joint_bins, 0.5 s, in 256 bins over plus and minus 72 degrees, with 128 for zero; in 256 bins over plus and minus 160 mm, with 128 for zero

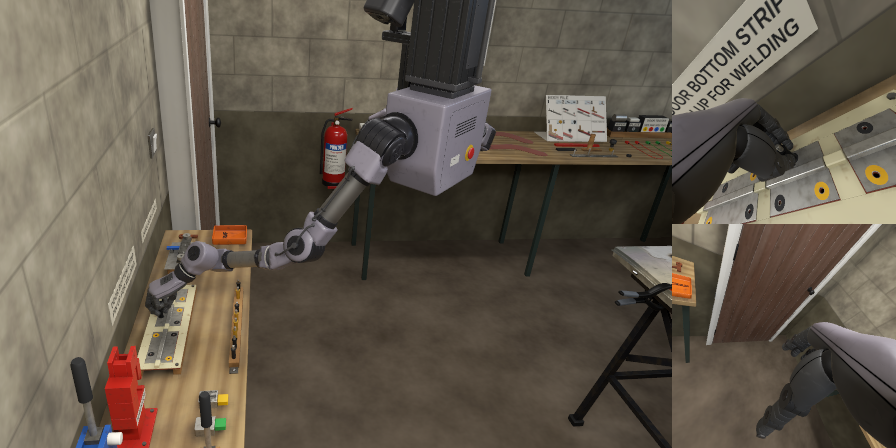R joints 2 62 133 47 -81 37, 454 -396 1216, 0 0 -100, 100 0 0, 96, tips 15 -12 123, 26 105 124, 5 106 125, -16 106 122, -40 102 103. L joints 17 25 51 -15 -43 63, 512 607 900, 6 10 -99, -56 -82 -12, 6, tips 16 -37 124, 21 -59 126, 5 -57 126, -12 -43 56, -28 -40 51. Torso joints 792. Base. Camera -654 1324 1892, 53 -71 -46, -78 -62 5

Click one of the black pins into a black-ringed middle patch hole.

128 128 128 128 128 128 255 128 128 128 128 128 128 128 128 128 128 128 128 128 128 128 125 130 138 132 121 125 69 128 137 129 129 121 128 128 118 128 128 130 134 129 130 133 128 128 128 128
